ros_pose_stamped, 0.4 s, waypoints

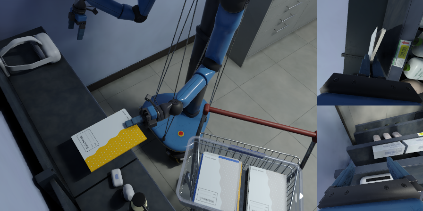R 533 -390 1088, 34 0 -94, 0 100 0, 94. L 616 273 1108, 98 -17 0, 0 0 -100, 10. Camera 897 768 2095, -37 -42 -83, -81 59 6
right_pose: {position: {x: 0.5325, y: -0.3902, z: 1.0883}, orientation: {x: 0.000, y: 0.985, z: -0.002, w: 0.175}}
right_gripper: {position: 0.0940}
left_pose: {position: {x: 0.6156, y: 0.2728, z: 1.1079}, orientation: {x: -0.455, y: 0.542, z: -0.541, w: 0.454}}
left_gripper: {position: 0.0100}

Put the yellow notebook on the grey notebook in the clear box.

right_pose: {position: {x: 0.5322, y: -0.3904, z: 1.0884}, orientation: {x: 0.000, y: 0.985, z: -0.002, w: 0.175}}
left_pose: {position: {x: 0.4767, y: 0.2837, z: 1.1802}, orientation: {x: -0.490, y: 0.648, z: -0.508, w: 0.287}}
left_gripper: {position: 0.0000}
